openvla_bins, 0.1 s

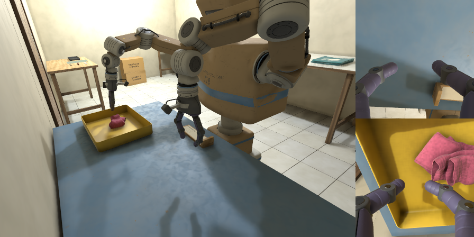R -346 -61 1025, -11 93 36, 41 38 -83, 26, tips 0 -21 146, 0 21 147. L 36 63 620, 5 90 44, -62 -31 72, 46, tips 0 31 146, 0 -31 146. Base. Camera 450, -5 -90 -43

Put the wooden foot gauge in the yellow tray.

128 126 128 128 128 128 52 128 128 128 128 128 128 128 128 128 128 128 128 92 128 128 128 128 128 128 128 128 128
